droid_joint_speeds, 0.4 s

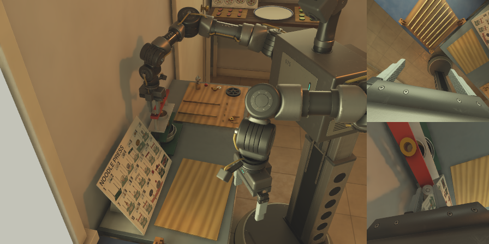R joints 105 36 -120 80 -71 16 83, 595 -362 261, 0 0 -100, -77 63 0, 27. L joints -40 141 45 95 -78 36 134, 517 391 471, 0 0 -100, 0 -100 0, 110. Torso joints 834. Base. Camera 831 888 1168, -22 -76 -61, -95 31 -4

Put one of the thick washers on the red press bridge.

[-0.05, 0.00, 0.00, -0.01, 0.03, -0.03, 0.01, 1.00, 0.00, 0.00, 0.00, 0.00, 0.00, 0.00, 0.00, 0.00, 0.000, 0.000, 0.000, 0.000]
